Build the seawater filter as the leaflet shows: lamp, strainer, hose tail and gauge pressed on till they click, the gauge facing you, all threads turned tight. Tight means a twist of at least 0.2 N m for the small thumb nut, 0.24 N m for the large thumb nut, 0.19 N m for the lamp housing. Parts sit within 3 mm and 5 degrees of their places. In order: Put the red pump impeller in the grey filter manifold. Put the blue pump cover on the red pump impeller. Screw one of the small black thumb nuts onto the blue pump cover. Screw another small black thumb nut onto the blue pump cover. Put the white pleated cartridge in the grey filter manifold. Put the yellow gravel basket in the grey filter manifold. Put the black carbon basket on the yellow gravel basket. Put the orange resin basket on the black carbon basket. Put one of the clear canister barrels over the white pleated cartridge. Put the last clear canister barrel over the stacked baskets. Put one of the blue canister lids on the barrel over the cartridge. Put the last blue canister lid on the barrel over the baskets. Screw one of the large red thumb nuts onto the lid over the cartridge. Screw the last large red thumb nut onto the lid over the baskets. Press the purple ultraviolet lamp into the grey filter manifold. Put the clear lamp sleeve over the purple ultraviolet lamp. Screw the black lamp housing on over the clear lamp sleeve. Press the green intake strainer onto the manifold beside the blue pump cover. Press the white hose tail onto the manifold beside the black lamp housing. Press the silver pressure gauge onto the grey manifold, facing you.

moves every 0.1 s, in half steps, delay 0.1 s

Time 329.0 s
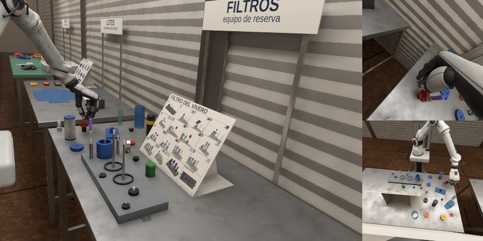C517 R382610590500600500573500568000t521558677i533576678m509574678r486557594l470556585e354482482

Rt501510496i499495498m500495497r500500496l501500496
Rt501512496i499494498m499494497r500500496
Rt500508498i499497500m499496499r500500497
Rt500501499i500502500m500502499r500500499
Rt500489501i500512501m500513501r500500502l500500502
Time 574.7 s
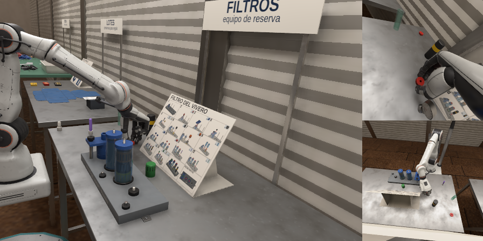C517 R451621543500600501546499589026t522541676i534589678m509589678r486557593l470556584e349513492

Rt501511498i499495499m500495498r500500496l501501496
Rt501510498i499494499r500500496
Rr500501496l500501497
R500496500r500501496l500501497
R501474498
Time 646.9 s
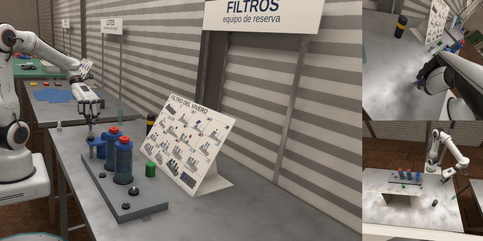C517 R394609569500600500579500439005t521552677i534578679m509578678r486557592l470555583e341513490

Rt502511497r500500496l501501496
Rr500501496
Rm499495498r500501496l501501497
Rr500501496l500501497
R501496496
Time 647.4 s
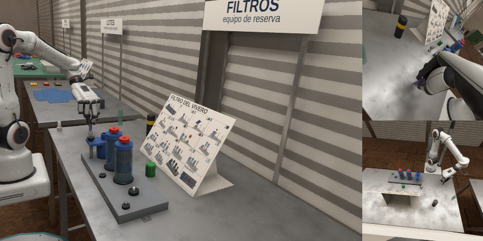C517 R394609569500600500579500439004t521552677i534577679m509578678r486557586l470557577e341513490

R507478491r500501496l500501497
R516458482
R530444461
R546442442t502512496i499493497r499502498l500501499
R555442432
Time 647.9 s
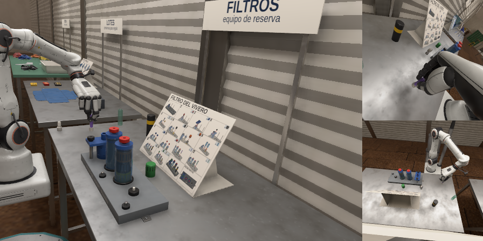C517 R397601565500600500580500439004t521552677i534577679m509578678r486558581l470558573e339513485

R558444429t503514496i498492497m500494497r499502499
R558442427t503514496r500502499
R558444427
R559444425
R558446427t502514496
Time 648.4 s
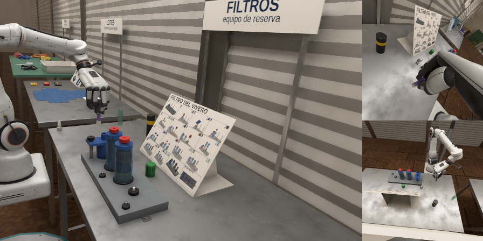C517 R413586546499600501580501440003t521553677i534577679m509578678r486561579l469559573e331515473

R559446425
R559448425499498498500
R559448423499496498500
R557452423497492497500
R559456419497490497500
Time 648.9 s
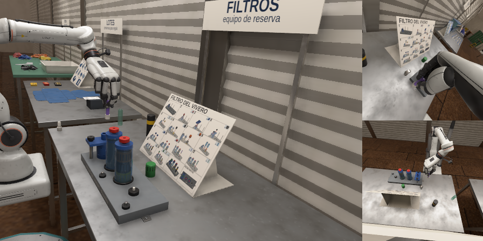C517 R428571526499600501581502441003t521553677i534577679m509578678r486561579l469559573e322516473

R557456416499488498500
R556458414499486496500
R552462413499484496500
R551468410499484496500
R552470407497484495500
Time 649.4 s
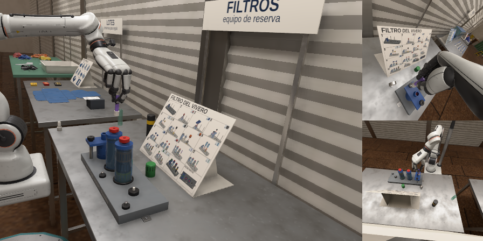C517 R443560503498600501588502452003t521553677i534577679m509578678r486561579l469559573e317516482

R550474406497484497500
R546478403499482498500
R545486401499482496500
R542490398499482496500
R540496397499482498500
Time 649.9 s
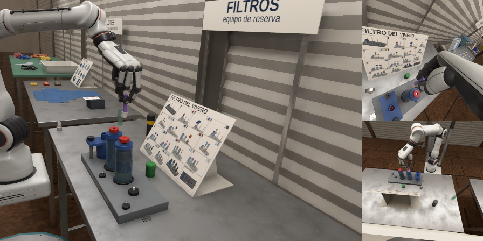C517 R455554478499600501595501468003t521553677i534577679m509578678r486561579l469559573e324514491

R538504396499482498500
R535516398499482498500
R532526403499484498500
R530544409499484498500
R528560416499484498500
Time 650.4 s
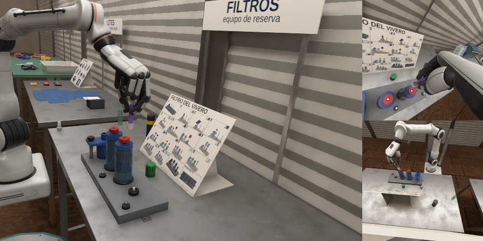C517 R465556451499600501599501485003t521553677i534577679m509578678r486561579l469559573e340513490

R524578432499486498500
R517588447499488498500
R510592463499488498500
R507588477499490498500
R503578488498492499500
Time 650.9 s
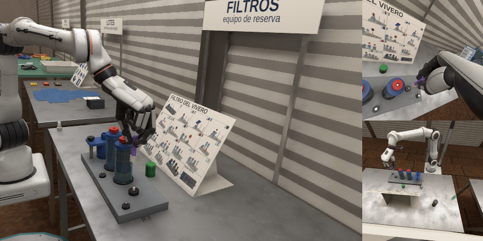C517 R471577434499600500600501499003t521553677i534577679m509578678r486561579l469559573e351513483

R501566496500494500500
R500548500
R500530500
R498514501
Rt501510497i498493497m500496498
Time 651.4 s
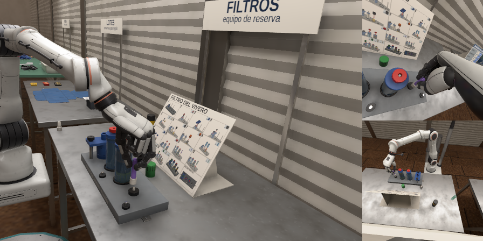C517 R472593431499600500600501504003t521553677i534577679m509578678r486561579l469559573e354514481

hold
R500498500
hold
hold
R499498502500498500500
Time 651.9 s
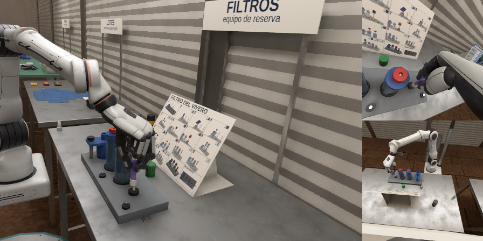C517 R472593431499600500600501504003t521553677i534577678m509578678r486561579l469559573e354514481

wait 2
R498500501
hold
R498502501499500498500
R498504501499500496500
R497506503499500496500
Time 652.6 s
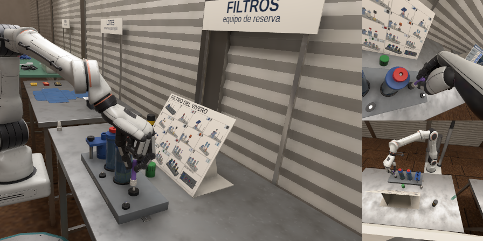C517 R472594432500600500600500505003t521553677i534577678m509578678r486561579l469559573e354514481

R499508504499500496500
R499510502
R499508502
R498510501
R498510501
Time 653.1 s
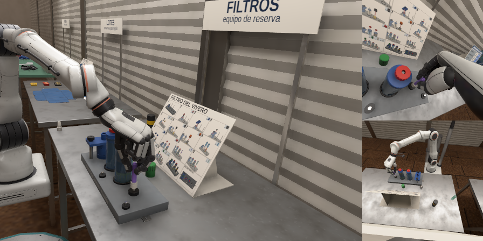C517 R472596432503600499600497505003t521553677i534577678m509578678r486561579l469559573e353514482

R498510501
R499508502
R500506500
Rt501511497m499495498
R499498502t502513496i498492498m499494498
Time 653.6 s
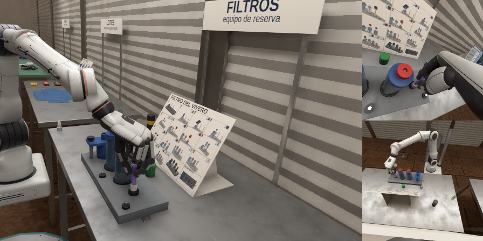C517 R472598432503600499600497505003t521553677i534577678m509578678r486561579l469559573e353514481

Rt502514495m500494497
R499500502i498492497
hold
Rt502514496
hold
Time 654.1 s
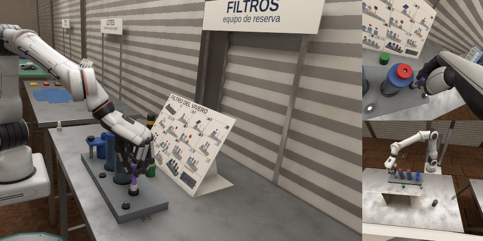C517 R472598432503600499600497505003t521553676i534577679m509578678r486561579l469559573e353514482

Rt501512497i498493498m499494498
R498504499t501513496
R498510499
R499516502t502515495i498491497m500493497
R499520502t502516494i498490496m500492496
R498522501t502518494
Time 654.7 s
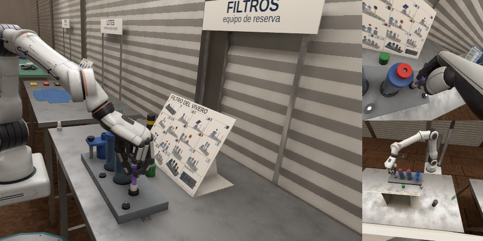C517 R472598432503600499600497504002t521554677i534577679m509578678r486561579l469559573e353514481

R498522501i497490496
R498522501i497491497
R498524501
R498526501
hold
R498526501501500502500
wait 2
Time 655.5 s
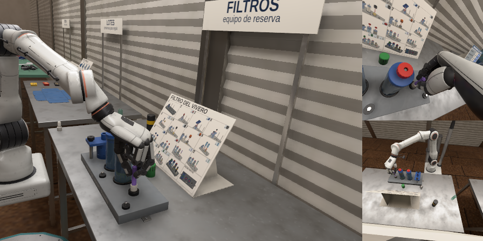C517 R472599432504600499600496504002t521554676i534576678m509577677r486561579l469559573e353514481

R498524501
R498518501
R498512501
R499506502
R499500502
R498496501
R498494501
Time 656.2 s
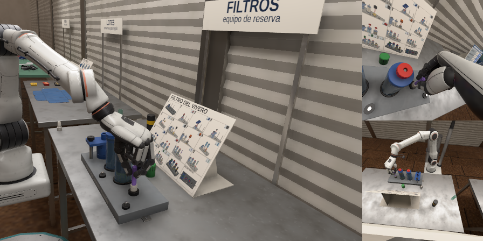C517 R472599432503600500600497504002t521554676i534576679m509577677r486561579l469559573e353514481

R499494502t502516495
R499494502t502517494m499491496
Rt502518494i497490496
hold
R498498501
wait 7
Rt502515495i498491497m500493497
Rt501506498i499496499m500497499
Rt500499500i500501500m500501500
Rt500499500m500501500
Rt500498500i500502500m500502500
Rt500498500i499502500m500502500
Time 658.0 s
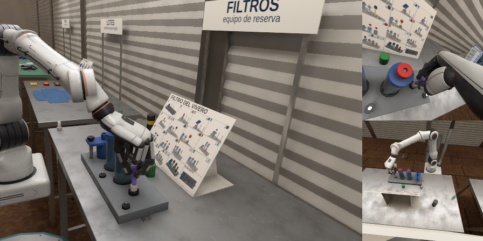C517 R472599432503600500600497504005t521552677i535578679m508579678r486561579l469559573e353514481

Rt500496500i499505500m500505500r500500501l500500501
Rt500491500i499513499m500511500r500499502l500500504
Rt500493500i500514498m501512500r500497509l500498504
Ri500507499m501506500r500498505l501497508
Ri501500500r500498509l501498505
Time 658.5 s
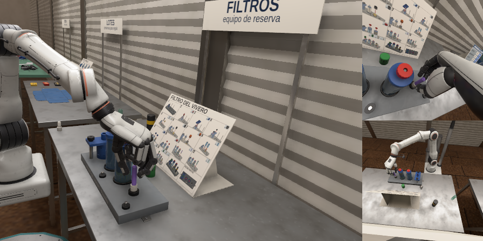C517 R472599432503600500600497504027t521544677i534592677m509591678r486559585l469558576e353514481

Ri500497501m500498500r500499507l500501504
Rl501500502
Rl500500502
hold
Rr500500501l500499502
hold
Rl501499501
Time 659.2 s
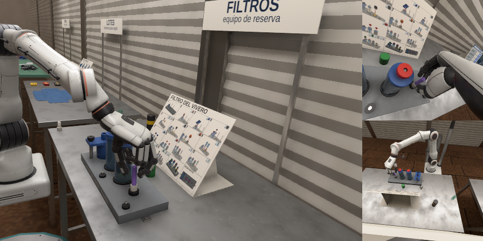C517 R472599432503600500600497504025t521543677i534590678m509590678r486557594l469556584e353514481

Rl501500501
hold
R499498504
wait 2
R498500501
hold
R498488499
R500462500
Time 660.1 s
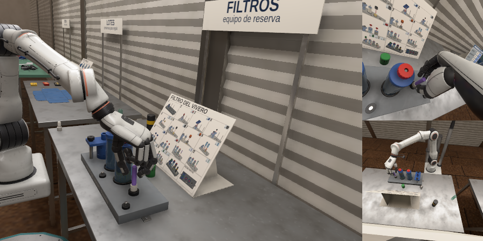C517 R472599432503600500600497504026t521543677i534590678m509590678r486557594l470556585e353514482

R499434504
R499414510
R498408522t501496500i500504500m500504500
R495412546t501491500i500509500m500509500
R492430571m500509500
